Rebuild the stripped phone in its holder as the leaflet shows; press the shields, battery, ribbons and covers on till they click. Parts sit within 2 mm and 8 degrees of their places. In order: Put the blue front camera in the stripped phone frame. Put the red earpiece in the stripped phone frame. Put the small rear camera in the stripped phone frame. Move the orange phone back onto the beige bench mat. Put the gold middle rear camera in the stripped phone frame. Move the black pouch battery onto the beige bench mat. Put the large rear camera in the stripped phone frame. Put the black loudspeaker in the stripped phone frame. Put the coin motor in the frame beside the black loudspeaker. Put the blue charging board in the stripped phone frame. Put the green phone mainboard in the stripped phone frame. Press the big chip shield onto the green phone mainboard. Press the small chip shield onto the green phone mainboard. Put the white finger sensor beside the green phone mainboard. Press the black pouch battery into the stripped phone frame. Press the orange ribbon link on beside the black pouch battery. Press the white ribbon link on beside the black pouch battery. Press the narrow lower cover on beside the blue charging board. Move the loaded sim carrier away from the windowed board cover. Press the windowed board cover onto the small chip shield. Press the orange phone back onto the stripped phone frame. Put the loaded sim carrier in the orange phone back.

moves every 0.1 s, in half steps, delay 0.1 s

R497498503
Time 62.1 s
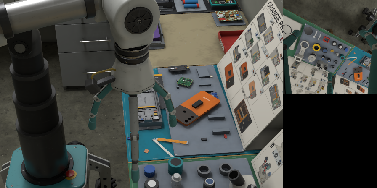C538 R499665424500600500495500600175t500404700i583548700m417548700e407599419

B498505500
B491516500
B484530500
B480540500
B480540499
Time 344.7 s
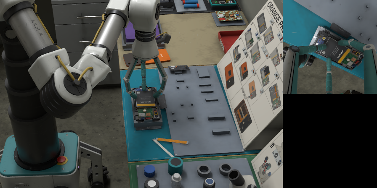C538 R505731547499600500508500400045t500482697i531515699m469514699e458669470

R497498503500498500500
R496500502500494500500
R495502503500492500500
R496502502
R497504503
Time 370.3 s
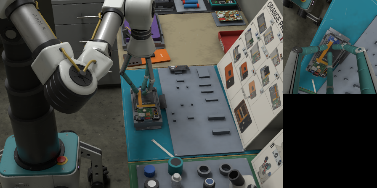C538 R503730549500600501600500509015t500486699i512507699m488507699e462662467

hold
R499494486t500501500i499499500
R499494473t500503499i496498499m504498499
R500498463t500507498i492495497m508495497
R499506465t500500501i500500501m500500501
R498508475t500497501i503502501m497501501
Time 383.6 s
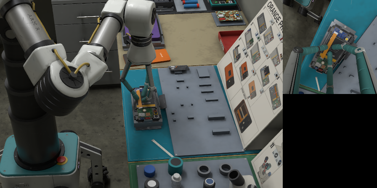C538 R503731542500600500600500506013t500487700i512506700m489506700e458660462

Rt500505500i495498500m505498500
Rt500504501
Rt500504500i495498500
Rt500505500i495497500m505497500
Rt500505500i496497500
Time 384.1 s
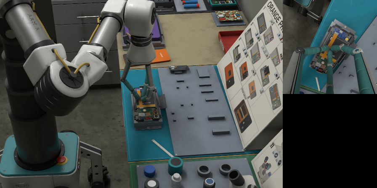C538 R503731542500600500600500506003t500491699i506504700m493504700e458660462

Rt500501500i499499499m501499499
Rt500504498i494496497m506496497
R499502502t500506497i491494495m509494495
hold
hold
hold
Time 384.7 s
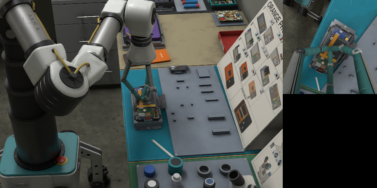C538 R503731542500600500600500506001t500493699i505504699m495504699e458660462

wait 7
Rt500505498i493494497m507495497
Rt500501499i498497498m502497498
Rt500496500i504501499m497501499
R497498503t500495501i506503500m494503500
Rt500494501i507503501m494503501
Rt500494502i504502501
R499498502
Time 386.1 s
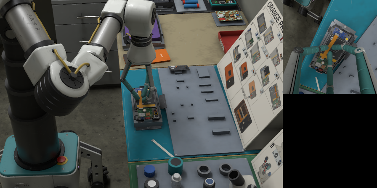C538 R503732542500600500600500506012t500487699i511506699m489506699e458660462

Rt500499500
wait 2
Rt500501500
R499496502i499500500
R499492502
R499488502
R499486502
hold
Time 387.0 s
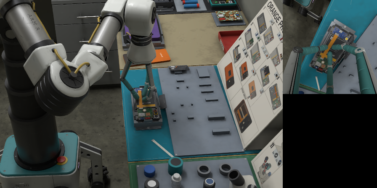C538 R503731542500600500600500506013t500487700i511507699m489507700e458660462

hold
hold
R497496503
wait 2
R494498500499500504500
R492498501499500507500
R487498500498500511500
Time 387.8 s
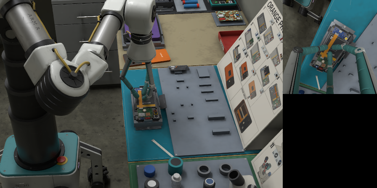C538 R503730542500600500600500506013t500487700i511507699m489507700e458660462

R487498502498500511500
R490500502
R493502502
R496504502
R496506502
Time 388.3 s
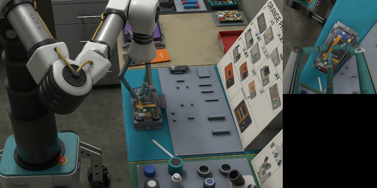C538 R501730542493600499600507506013t500487700i511507699m489507700e460660463

R499506502
R499504502
R499504502
Ri501500500
R499498502
hold
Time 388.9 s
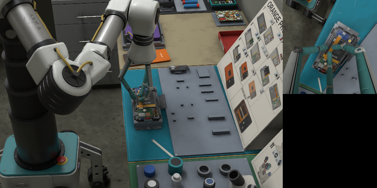C538 R501731542493600499600507506013t500487700i511506699m489506700e459660463

Rm500501501
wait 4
R496500502m500501500
hold
hold
R499502502
R499502502500498500500
R499502502500494500500
hold
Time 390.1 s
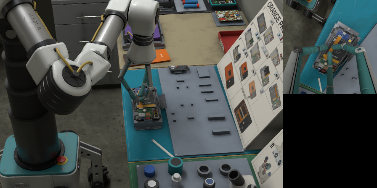C538 R500731542493600499600507506013t500487700i511506699m489507699e459660463

hold
Ri500501501
R497500503500498500500
hold
hold
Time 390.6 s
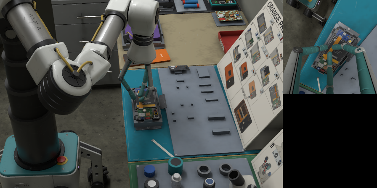C538 R500731542494600499599506509013t500487700i511506699m489506699e459660463

R497502500m500501500
R497506500
R497510500
R499514502
R497516500m500501501
hold
R496516502
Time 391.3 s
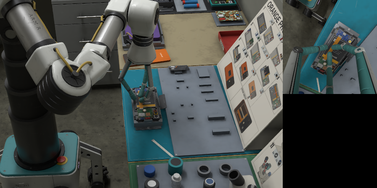C538 R501731542494600499599506509012t500487700i510505699m488505699e459660463

hold
Ri502503502
Rm501503502
Ri502504502
Rm501504502
Ri502505503
R494514500t500498500i504506503m499506503
R494508500i505507503
R494504500
R496498502i505506503m498506503
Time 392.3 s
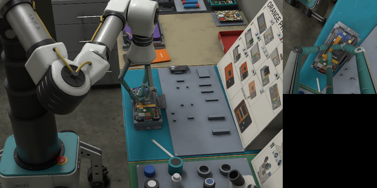C538 R501731542494600499599506509014t500485700i511506699m489506699e459660463

R500490500i506506502m497505502
R502474494i506505502
R509464474500494500500m497503501
R522466437501484498500i498497499m500498499
R535478401503470497500i496496498m501496498
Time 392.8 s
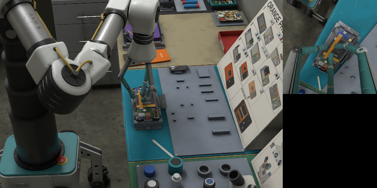C538 R501729540493600499599507510023t500485700i517512701m486511701e459659462

R547490372503458497500i496496498
R552496357502450494500
R554498351502444494500
R553504353502444491500
R548520365501450493500
